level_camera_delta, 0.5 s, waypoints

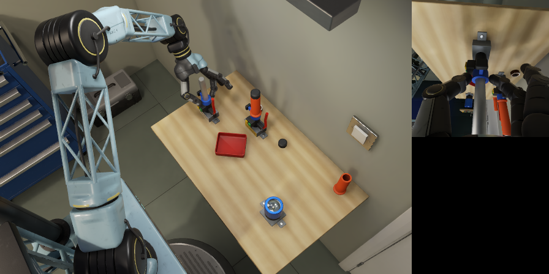R -144 1056 757, 30 87 -40, 81 -1 59, 36, tips 0 -31 175, 30 94 176, 0 29 178, -30 94 176. Camera 2019, -12 87 48, 99 13 0

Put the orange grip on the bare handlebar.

R500500500500500500509t500496500i500517491m500504500r500517491
